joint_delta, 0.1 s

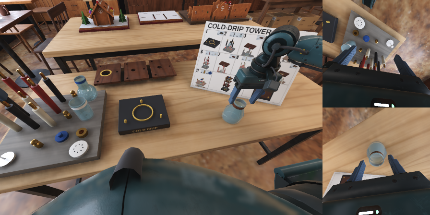R joints 96 79 -95 115 -88 91 -133, 379 -371 829, -1 -1 -100, 20 98 -1, 66. L joints 128 74 -100 115 111 -109 61, 350 340 986, 0 0 -100, -29 96 0, 110. Torso joints 252. Base. Head -11 49. Camera 105 -15 1176, 64 -12 -76, -19 -98 0

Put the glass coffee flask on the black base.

R523497449498492472499500 L502498501498502497500500 T498 B500500500
